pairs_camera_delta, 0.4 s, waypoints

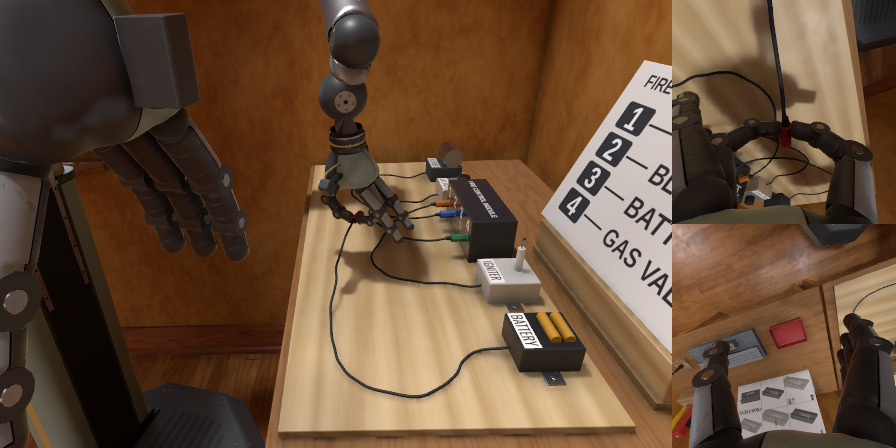R -105 39 230, 3 89 46, 27 -45 85, 126, tips 0 -75 145, 23 74 147, 0 74 147, -23 74 147. L 37 -2 828, 11 84 52, -84 -20 50, 8, tips 0 15 128, 23 -94 136, 0 -10 128, -23 -92 137. Base. Camera 452, -3 -89 -46

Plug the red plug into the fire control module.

R: position x=+0 y=+0 z=+0 | L: position x=+63 y=-18 z=+18 rotation rx=+1.5 ry=+26.3 rz=+14.5 grip=-8 thumb thumb_x=+0 thumb_y=-19 thumb_z=-12 index index_x=+0 index_y=+12 index_z=+7 middle middle_x=+0 middle_y=+28 middle_z=-21 ring ring_x=+0 ring_y=+10 ring_z=+6 | base forward=+0 left=+0 turn_left=+0.0
